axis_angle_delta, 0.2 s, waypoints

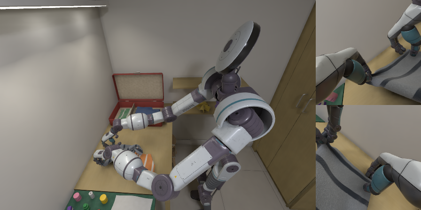R 886 -114 22, -1 -1 -100, 99 16 -1, 26, tips 21 34 153, 30 80 155, 6 81 155. L 874 77 68, 20 -4 -98, -96 18 -21, 0, tips 21 -48 154, 26 -67 155, 5 -62 155. Base. Camera 326 744 1056, 9 -82 -56, -100 -8 -6

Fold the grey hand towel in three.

right position: -0.3 -0.1 -0.2; rotation: 0.10 -0.98 -0.14 0.1; gripper: 1.6; thumb: 0.0 0.5 0.0; index: 0.0 -0.7 0.0; middle: 0.0 -0.6 0.0
left position: 0.0 0.0 0.0; thumb: 0.4 -2.9 -1.2; index: 0.3 2.0 -0.9; middle: 0.2 0.9 -0.5
base: 0.0 0.0 0.0
